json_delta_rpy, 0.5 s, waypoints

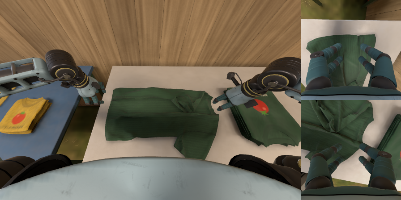R 353 -335 171, 17 0 -98, 32 -95 6, 39, tips 19 -28 131, 19 28 131, -19 29 131, -19 -28 131. L 399 254 161, 18 0 -98, 98 -1 18, 40, tips 18 28 131, 19 -28 131, -19 -28 131, -19 28 131. Base. Head 0 58. Camera 121 0 574, 53 0 -85, 0 -100 0

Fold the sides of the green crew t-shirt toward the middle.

{"right": {"position": {"x": 0.3, "y": 0.1, "z": 0.5}, "thumb": {"thumb_x": 0.0, "thumb_y": 0.4, "thumb_z": -0.1}, "index": {"index_x": 0.0, "index_y": 0.1, "index_z": -0.1}, "middle": {"middle_x": 0.0, "middle_y": 0.6, "middle_z": -0.3}, "ring": {"ring_x": 0.0, "ring_y": -0.3, "ring_z": 0.3}}, "left": {"position": {"x": 0.0, "y": -0.1, "z": -0.1}, "thumb": {"thumb_x": 0.0, "thumb_y": -0.2, "thumb_z": 0.0}, "index": {"index_x": 0.0, "index_y": -0.6, "index_z": 0.2}, "middle": {"middle_x": 0.0, "middle_y": -0.3, "middle_z": 0.1}, "ring": {"ring_x": 0.0, "ring_y": 0.6, "ring_z": 0.0}}, "base": {"forward": -51.5, "left": 0.0, "turn_left": -0.2}, "head": {"pan": 0.0, "tilt": -0.1}}
